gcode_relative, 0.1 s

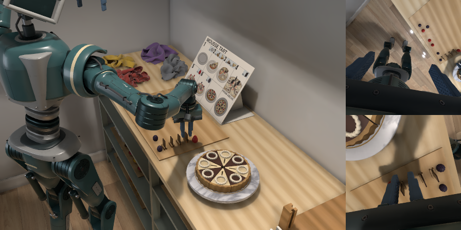R 225 -505 109, -1 -1 -100, -61 79 0, 18. L 352 -18 520, 0 0 -100, 0 -100 0, 110. Base. Camera -751 -914 928, 74 36 -57, 43 -90 0

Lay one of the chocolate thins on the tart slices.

T1 G91 G1 X11.7 Y13.7 Z-5.4 A-0.1 B0.1 C3.3 S18.2
